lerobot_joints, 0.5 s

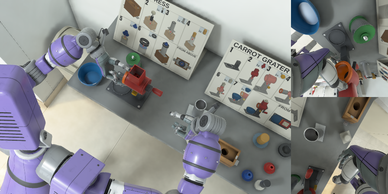R joints 80 75 -47 91 111 -101 120, 430 -332 159, 6 89 -44, -25 -42 -87, 51, tips 14 14 124, 24 79 125, 6 80 125, -10 40 66. L joints 73 20 -38 89 95 -87 153, 490 -70 162, 0 -100 0, 35 0 94, 66, tips 14 -4 124, 25 -86 125, 6 -85 125, -10 -43 56. Torso joints 468. Base. Camera 85 -427 1369, 29 19 -94, 52 -85 -1
{"right_j1.pos": 80.2, "right_j2.pos": 75.2, "right_j3.pos": -46.8, "right_j4.pos": 90.7, "right_j5.pos": 111.3, "right_j6.pos": -101.4, "right_j7.pos": 120.2, "right_grip.pos": 53, "right_thumb_x.pos": 14.5, "right_thumb_y.pos": 13.7, "right_thumb_z.pos": 124.2, "right_index_x.pos": 23.6, "right_index_y.pos": 79.5, "right_index_z.pos": 125.2, "right_middle_x.pos": 6.1, "right_middle_y.pos": 79.9, "right_middle_z.pos": 125.0, "right_ring_x.pos": -10.0, "right_ring_y.pos": 40.4, "right_ring_z.pos": 65.7, "left_j1.pos": 72.7, "left_j2.pos": 19.6, "left_j3.pos": -38.0, "left_j4.pos": 89.5, "left_j5.pos": 95.1, "left_j6.pos": -87.1, "left_j7.pos": 153.1, "left_grip.pos": 69, "left_thumb_x.pos": 14.2, "left_thumb_y.pos": -4.1, "left_thumb_z.pos": 124.3, "left_index_x.pos": 24.5, "left_index_y.pos": -86.0, "left_index_z.pos": 125.2, "left_middle_x.pos": 6.3, "left_middle_y.pos": -84.8, "left_middle_z.pos": 125.2, "left_ring_x.pos": -9.9, "left_ring_y.pos": -42.7, "left_ring_z.pos": 55.9, "t1.pos": 467.8, "forward.pos": 0.0, "left.pos": 0.0, "turn_left.pos": 0.0}

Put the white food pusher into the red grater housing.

{"right_j1.pos": 80.2, "right_j2.pos": 83.0, "right_j3.pos": -46.5, "right_j4.pos": 102.3, "right_j5.pos": 97.2, "right_j6.pos": -99.4, "right_j7.pos": 116.4, "right_grip.pos": 53, "right_thumb_x.pos": 14.4, "right_thumb_y.pos": 13.2, "right_thumb_z.pos": 124.1, "right_index_x.pos": 23.6, "right_index_y.pos": 79.3, "right_index_z.pos": 125.2, "right_middle_x.pos": 6.1, "right_middle_y.pos": 80.1, "right_middle_z.pos": 124.9, "right_ring_x.pos": -10.0, "right_ring_y.pos": 40.5, "right_ring_z.pos": 65.0, "left_j1.pos": 74.9, "left_j2.pos": 16.4, "left_j3.pos": -37.5, "left_j4.pos": 79.4, "left_j5.pos": 103.5, "left_j6.pos": -93.3, "left_j7.pos": 160.7, "left_grip.pos": 53, "left_thumb_x.pos": 18.2, "left_thumb_y.pos": -30.2, "left_thumb_z.pos": 122.3, "left_index_x.pos": 22.7, "left_index_y.pos": -72.5, "left_index_z.pos": 124.7, "left_middle_x.pos": 7.0, "left_middle_y.pos": -74.5, "left_middle_z.pos": 124.1, "left_ring_x.pos": -9.9, "left_ring_y.pos": -42.3, "left_ring_z.pos": 55.9, "t1.pos": 467.7, "forward.pos": 0.0, "left.pos": 0.0, "turn_left.pos": 0.0}
